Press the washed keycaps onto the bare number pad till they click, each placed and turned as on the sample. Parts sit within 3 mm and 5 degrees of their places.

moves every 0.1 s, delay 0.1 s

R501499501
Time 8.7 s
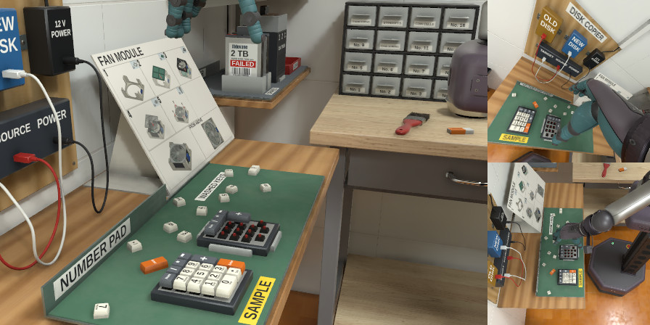C519 R490514413500600500412500547096t515488623i521606624m504606625r487607622l472604602e595423413

Re498499503
Re495495509
Re493493515
Re492492516
hold
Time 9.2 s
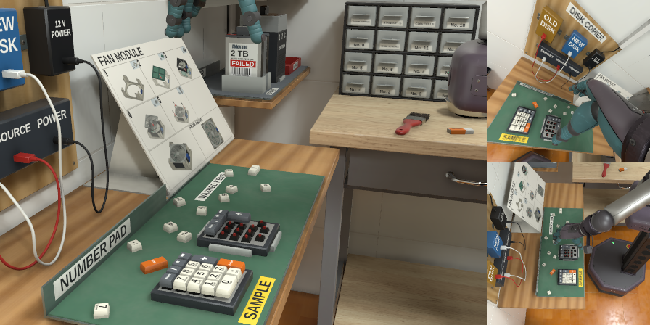C519 R490514413500600500412500547096t515488623i521606624m504606625r487607622l472604602e594421415

hold
hold
hold
hold
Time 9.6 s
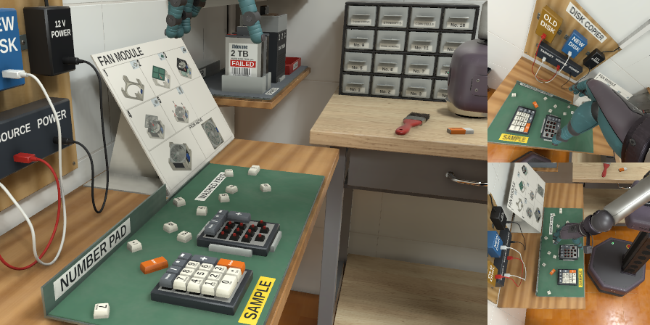C519 R490514413500600500412500547096t515488623i521606624m504606625r487607622l472604602e593420418

B499503500
B496513500
B491527500
B486540500
B483549500
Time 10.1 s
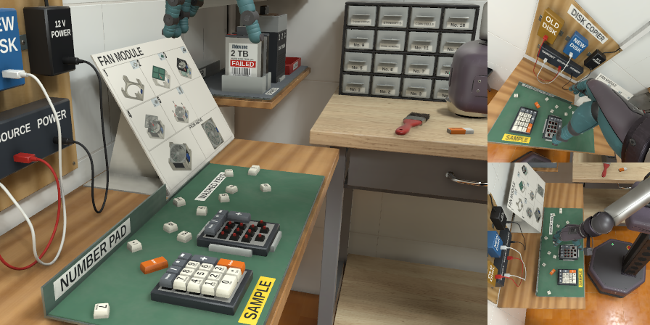C519 R490514409500600500412500547096t515488623i521606624m504606625r487607622l472604602e592420413

B482553500
B483553500
B484548500
B487540500
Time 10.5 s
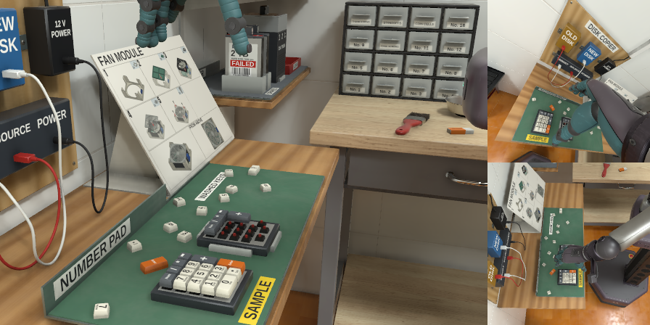C519 R486514385500600500412500547096t515488623i521606624m504606625r487607622l472604602e588420391

R502499503 B491528500
B495514500
hold
hold
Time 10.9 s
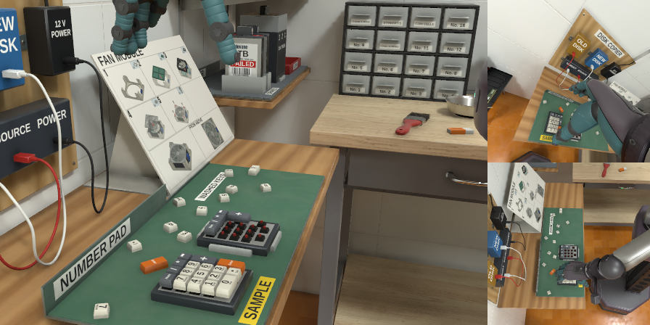C519 R483514371500600500412500547096t515488623i521606624m504606625r487607622l472604602e586420378

hold
hold
hold
hold
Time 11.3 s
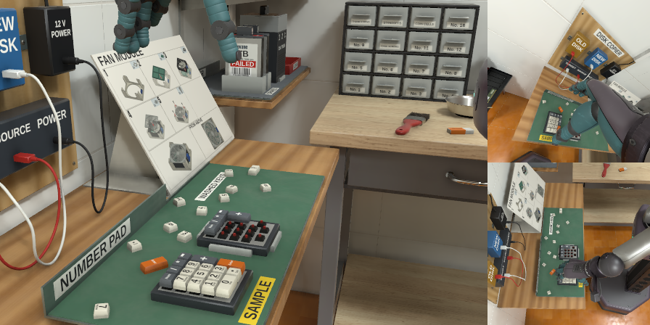C519 R484514373500600500412500547096t515488623i521606624m504606625r487607622l472604602e586420378

hold
hold
hold
hold
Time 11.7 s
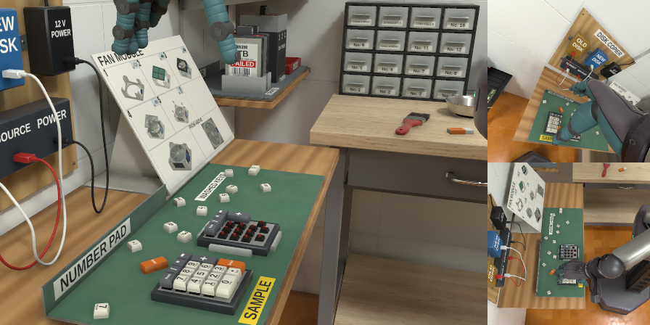C519 R484514372500600500412500547096t515488623i521606624m504606625r487607622l472604602e586420378

Rm500497500
Ri498500500m500480498r500487501l500497502
Ri496500500m501453483r500460494l502476507
Ri495500500m502444459r502439468l506444494
Rm502459454r503448451l507438465
Ri498500500m502483466r502474452l505460454
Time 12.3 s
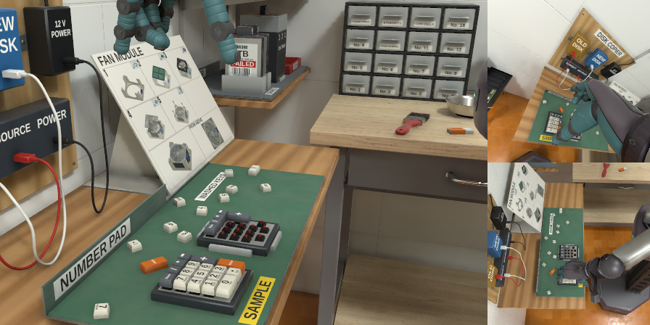C519 R484514372500600500412500547080t515488623i518606624m505560609r487566615l474578609e586420378

Rr501494473l502489463
Rr500500490l500500487
Rt500502501i499498501r500500497l500501494
R502503503500502500500t500512501i499489501
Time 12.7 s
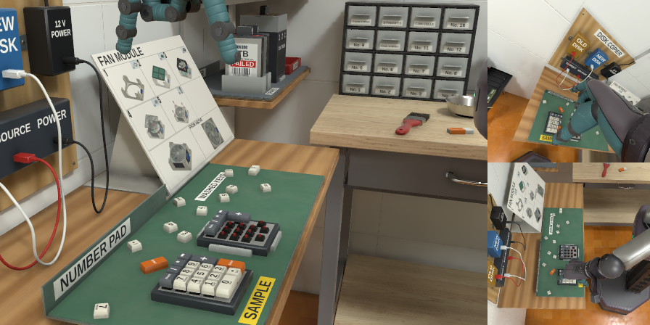C519 R484514372500600500412500547071t515488623i516605624m507543575r490540568l479538563e586420378

R504508505500504500500i500488501
R507519510500509500500t500513501i500488499
R510529514500513500500i500489490
R512537518500517500500t500503498i501486483
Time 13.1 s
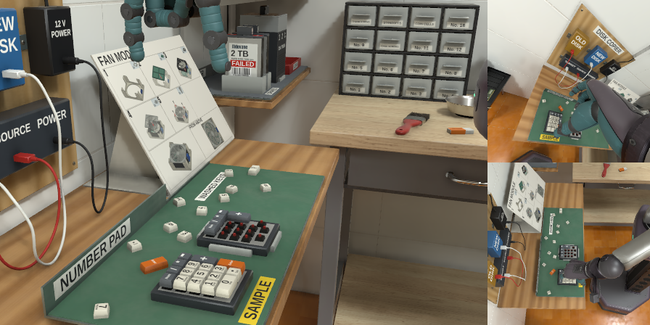C519 R484516373500600500414500550052t515501626i515592625m507543575r490540566l478539560e586421376

R513541520500520500500t500506493i501489484
R514542522500521500500t500510486i501490491
R514543522500521500500t500511484i501490498
R514543522500520500500t500510487i501489500
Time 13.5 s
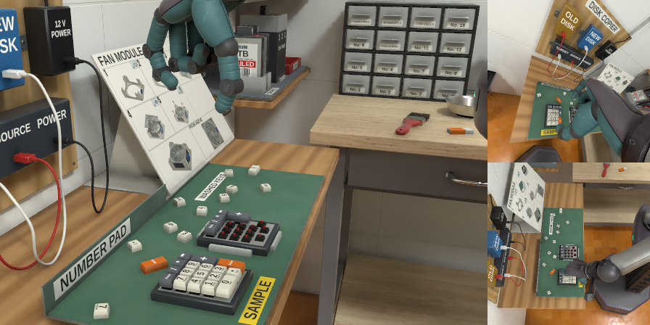C519 R488529379500600500425500567036t516509619i516576608m507543575r490540566l478539559e584427368

R514543522500520501500t501510494i501495500
R514544522500521500500t501510498i500496500
R515544522500521500500t501505500i500499500
R514544522500521500500t500498499i500498499m500500498r500501498l501501499
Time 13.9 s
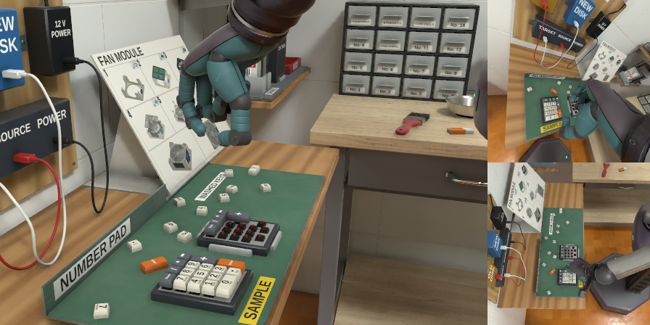C519 R492543385500600500442500582018t516522607i517567608m507543575r490540566l478539559e579435360

R514543521500520500500t500501500i500499500m499500500r500501500l501500500
R514543521500521500500t500503500
R514543522500521500500r500500501l500500501
R514543522500521500500
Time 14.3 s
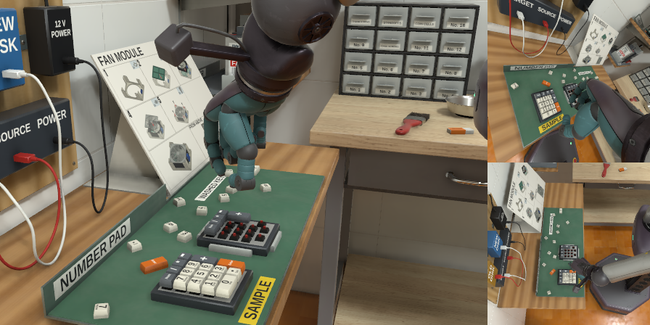C519 R496557392500600500462500593015t517524607i517566608m506543574r490541566l479539559e573445354

R514543522500520500500t500501499i500498499m500500498r500500499l500500499
R514543522500520500500t500500499i500499499m501500500r500499500l501500500
R514542522500520500500t500501499i500498499m500500499r500500499l500500499
R514537521500520500500t501501500i500501500m500500501r500500501l500500501
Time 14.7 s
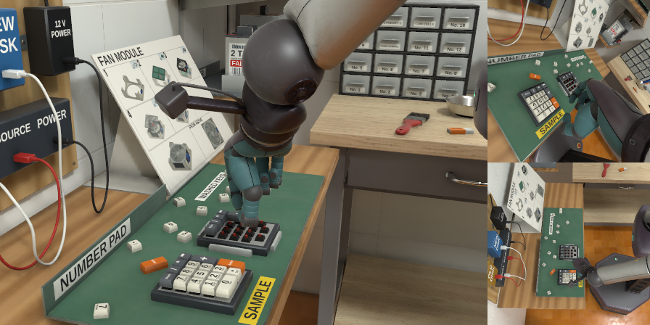C519 R500571399500600500484500599012t517527606i518565607m506543573r490540565l479539559e566456350

R514529521500520500500t501502500
R513518518500518500500
R510509514500514500500
R507503509500509500500
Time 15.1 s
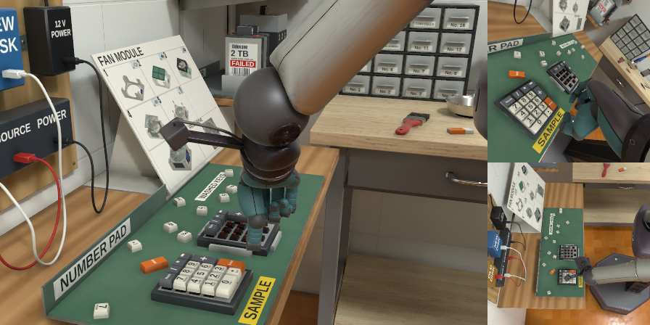C519 R504581405500600500506500600011t517528606i518565607m506543574r490540566l478539560e559464350

hold
hold
R501499501
hold
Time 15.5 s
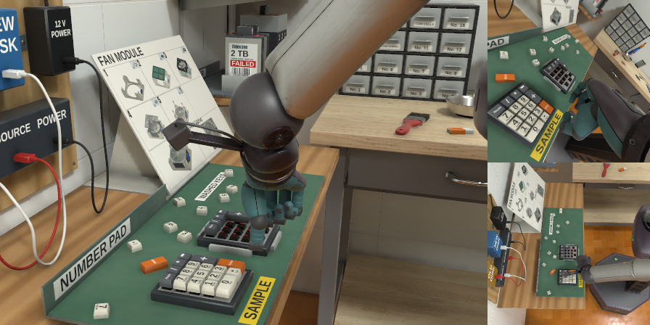C519 R506582407500600500514500599011t518528606i518566607m506543574r490540566l478539560e557465351

hold
hold
hold
R502499501
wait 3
R501499501
hold
hold
R491501497500499501500t500498500i500502500
R479504492500497503500
R458508484500493506500
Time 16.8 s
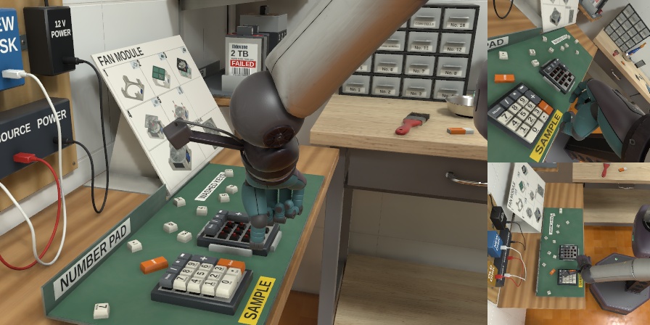C519 R506582407500600500514500599011t517528606i518566607m506543574r490540566l478539560e557465351

R440511477500491508500
R427514472500489509500
R421515469500488510500
R419517468500487510500
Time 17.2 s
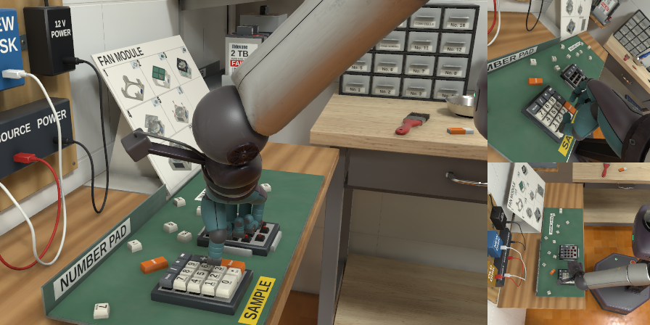C519 R489585401493600500505500600014t517527606i518567607m506543574r490540566l478539560e553472351

R422518470500487511500
R435521475499489509500
R452523481499492507500
R472522489
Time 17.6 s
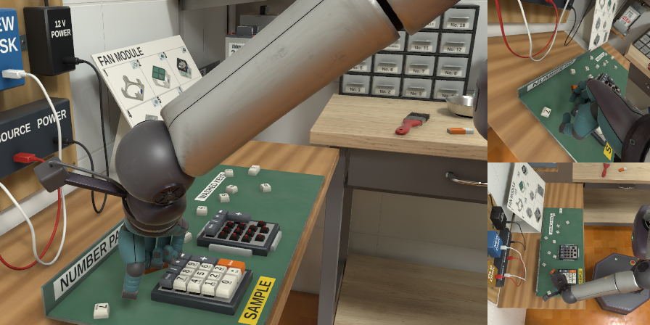C519 R466590393484599499493500600014t518527606i518568607m506543574r490540566l478539560e546486353

R486518494
R496511498
hold
hold
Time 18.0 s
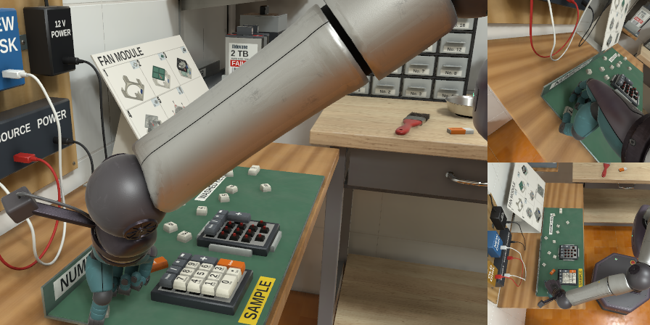C519 R456597388480598498488500599014t518527606i518568607m506543574r490540566l478539560e543494355

hold
hold
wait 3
R503499500500501501500
R504499499500502501500t500505500i500495500
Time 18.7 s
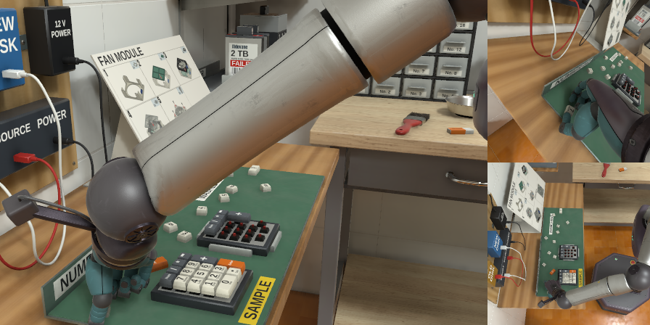C519 R456598389480598497488500599014t518527606i518568607m506543574r490540566l478539560e543494355

R504499499
R503499500500502500500
R502499500i501495500
Ri501495500
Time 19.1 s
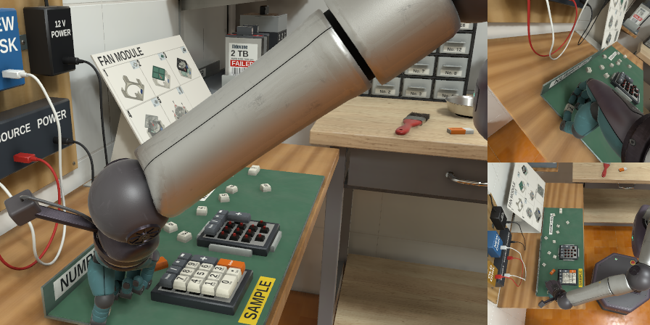C519 R457598388479598498490500599008t518531606i518564608m506543574r490540566l478539560e544494355

Rt500501500
Rt500499500i500499500l500500499
Rt500500499i500499499m500500498r500500498l501500498
Rt500502499i500498499m500500497r500500497
R502496501l501501498
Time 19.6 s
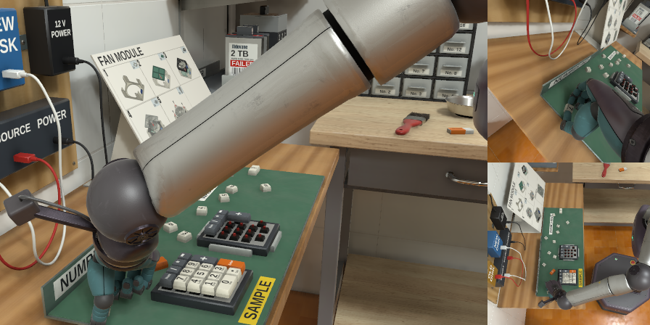C519 R457598388479598498491500600006t517531606i518560608m506543574r490540566l478539559e543494355

R502491501500499500500m500500498r500500497l500501498
R504479504500494500500m500501498
R507468508500486500500l500500499
R512464516500474500500r500501499
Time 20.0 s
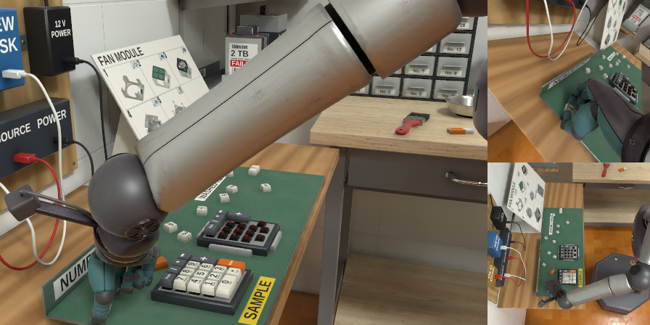C519 R457596388479598498489500599005t518532606i518561608m506543571r490540563l479540557e544492355

R518468524500463500500
R522479529500455500500
R524489530500450500500
R525495530500448500500
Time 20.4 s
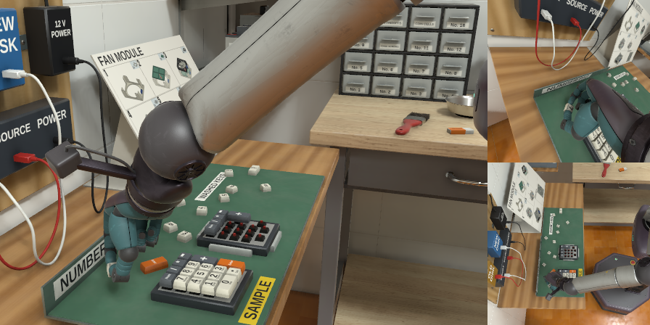C519 R461586394482598491457500590005t518532606i518561608m506544570r490541562l479540556e547475355

R524498529500448501500e468461557
R524498529499448501500e465469566
R524498528499448501500
R524498527499447500500
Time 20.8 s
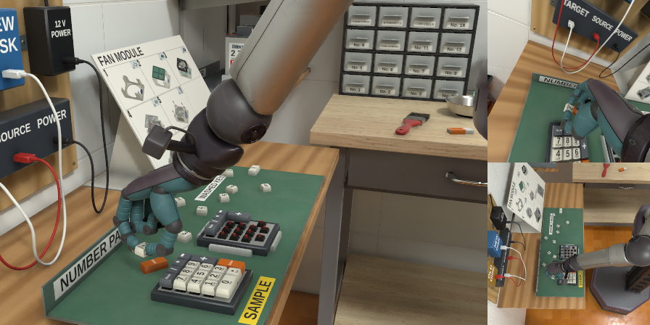C519 R468585404489598483415500553005t518532606i518561608m506544570r490541562l479540556e538462371

R524498527499447500500e471493568
R524499528498447500500e474501562
R524499530498448500500e478509553
R524500531499448499500
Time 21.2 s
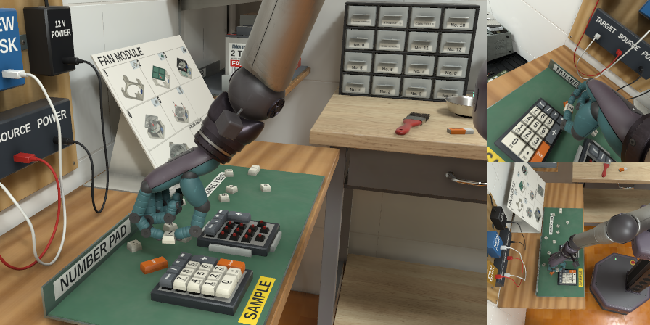C519 R476585412500598480400500498005t518532606i518561608m506544570r490541562l479540556e529458392

R524500531499448499500
R524500531500448499500
R524500531500448499500
R524504531500449500500e486530522
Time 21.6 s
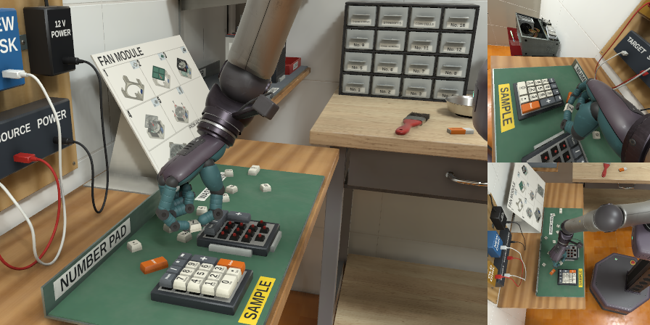C519 R483585421511598483417500444005t518532606i518561608m506544570r490541562l479540556e523463406

R523508529500451500500e487532518
R519512524500459499500
R515512518500469499500
R509509511500481499500
